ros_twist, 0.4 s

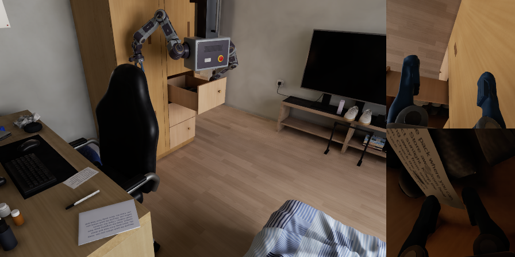R 329 -202 60, 8 64 -77, -8 -76 -64, 28. L 309 404 388, 5 -3 -100, 96 29 4, 72. Base. Camera -1443 1036 847, 74 -48 -47, -54 -84 1

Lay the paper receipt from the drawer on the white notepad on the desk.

right_twist: {linear: {x: 0.000, y: -0.001, z: 0.016}, angular: {x: 0.01, y: 0.01, z: 0.00}}
right_gripper: {position: 0.000}
left_twist: {linear: {x: 0.000, y: 0.000, z: 0.000}, angular: {x: 0.00, y: 0.00, z: 0.00}}
left_gripper: {position: 0.072}
cmd_vel: {linear: {x: 0.000, y: 0.000}, angular: {z: 0.000}}
